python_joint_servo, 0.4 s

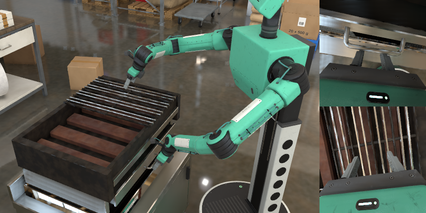R joints 59 51 -55 107 47 -104 86, 625 -355 1112, 32 -30 -90, -69 -72 0, 72. L joints 61 12 -111 78 -139 40 -131, 569 -55 769, 33 -32 -89, -70 -72 0, 40. Torso joints 782. Camera 1018 1315 2017, -27 -81 -52, -95 32 1
right.servo_j([1.024, 0.883, -0.960, 1.873, 0.819, -1.816, 1.499])
right.gripper.move(0.072)
left.servo_j([1.068, 0.214, -1.929, 1.359, -2.424, 0.694, -2.288])
left.gripper.move(0.040)
torso.move(0.782)

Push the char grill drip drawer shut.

right.servo_j([1.023, 0.886, -0.959, 1.877, 0.820, -1.815, 1.500])
left.servo_j([1.070, 0.212, -1.930, 1.360, -2.425, 0.695, -2.289])
